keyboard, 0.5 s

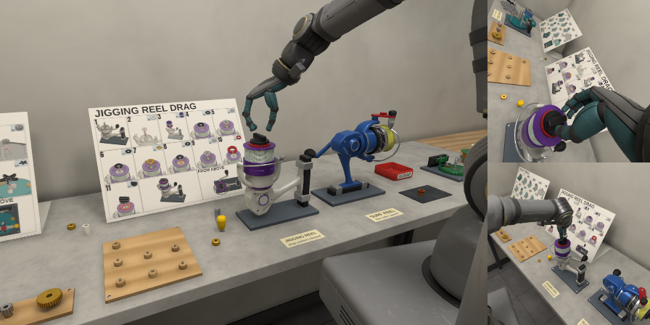R 38 150 690, 2 100 0, -91 2 40, 24, tips 12 21 104, 20 58 106, 5 58 105. Base. Camera 390, 0 33 95, 100 1 0

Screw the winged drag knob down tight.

> a1 f3 q38
